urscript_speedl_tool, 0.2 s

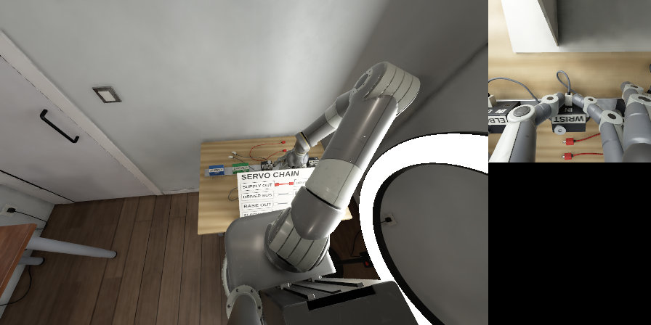R 274 896 519, 0 100 3, -100 0 -2, 11, tips 0 -20 176, 30 99 175, 0 15 178, -30 94 176. Base. Camera 940, 0 85 53, 100 0 0

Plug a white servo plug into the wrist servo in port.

speedl(in_tool([0.004, -0.006, -0.030, 0.00, 0.00, 0.00]), a=5)
rq_move(226)
set_thumb([0.000, -0.018, 0.001])
set_index([0.000, 0.005, -0.003])
set_middle([0.000, 0.015, 0.002])
set_ring([0.000, 0.005, -0.002])
set_base([0.000, 0.000, 0.00])
